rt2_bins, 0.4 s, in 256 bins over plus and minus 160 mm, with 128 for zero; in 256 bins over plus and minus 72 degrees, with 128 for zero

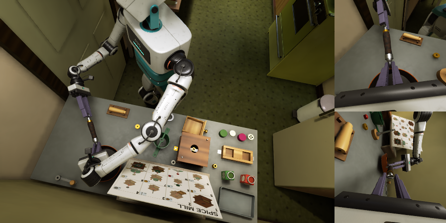R 540 58 958, 23 95 -23, 33 15 93, 30. L 579 223 914, -16 -65 -74, -97 24 0, 11. Base. Camera 408 559 1866, -25 -28 -93, -82 57 5

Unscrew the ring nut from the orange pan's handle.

0 128 128 128 128 128 128 163 128 128 128 128 128 128 255 128 128 128
